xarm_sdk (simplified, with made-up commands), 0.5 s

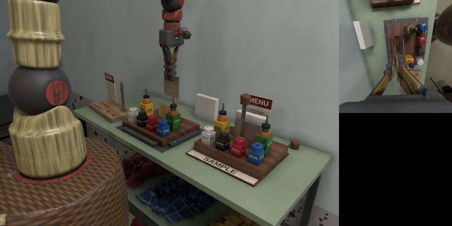R 582 0 212, -1 1 -100, -97 24 1, 2. Base. Camera -282 -546 460, 78 50 -37, 54 -84 1
arm.set_servo_cartesian([581.7, 0.1, 212.2, 179.6, 0.3, -103.7])
arm.set_gripper_position(10)
base.move(0.0, 0.0, 0.0)

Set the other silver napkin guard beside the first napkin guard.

arm.set_servo_cartesian([593.4, -10.5, 136.1, 179.8, 0.4, -102.7])
arm.set_gripper_position(0)
